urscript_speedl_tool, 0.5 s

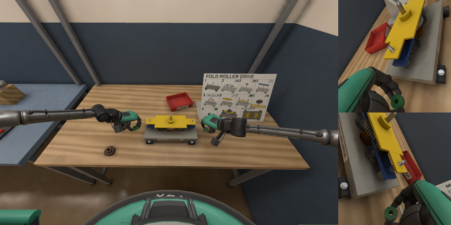R 212 542 355, 12 97 20, -61 -9 79, 12, tips 15 28 124, 16 64 126, 6 44 63, -10 41 57, -22 41 51. L -197 544 366, -1 100 0, -73 -1 -68, 20, tips 15 -28 124, 24 -63 125, 6 -62 125, -10 -43 56, -22 -42 51. Base. Head 0 47. Camera 604, 0 75 66, 100 0 0

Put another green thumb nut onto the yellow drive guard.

speedl(in_tool([-0.012, 0.023, -0.101, 0.01, 0.38, 0.33]), a=5) # right
rq_move(255) # right
set_thumb([0.000, 0.000, 0.000]) # right
set_index([0.000, 0.000, 0.000]) # right
set_middle([0.000, 0.000, 0.000]) # right
set_ring([0.001, 0.003, -0.002]) # right
set_little([0.000, 0.000, 0.000]) # right
speedl(in_tool([0.034, -0.044, -0.146, 0.00, 0.03, 0.33]), a=5) # left
rq_move(242) # left
set_thumb([0.000, 0.000, 0.000]) # left
set_index([0.000, 0.000, 0.000]) # left
set_middle([0.000, 0.000, 0.000]) # left
set_ring([0.000, 0.000, 0.000]) # left
set_little([0.000, 0.000, 0.000]) # left
set_base([0.000, 0.000, 0.000])
set_head([0.00, 0.00])
